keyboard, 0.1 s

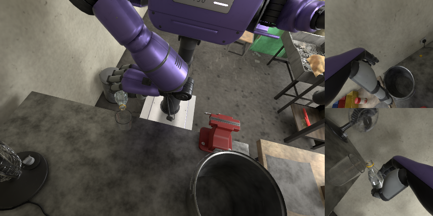R -135 679 524, -54 76 36, -83 -56 -6, 52, tips 27 41 218, 37 118 219, 7 121 219, -22 113 213, -48 116 191. L 315 208 88, 1 100 0, 20 0 98, 168, tips 26 19 216, 37 -182 218, 7 -183 219, -22 -184 213, -49 -181 180. Camera 773, 10 83 54, 99 -12 0

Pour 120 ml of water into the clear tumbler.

R> r4 i2 x15
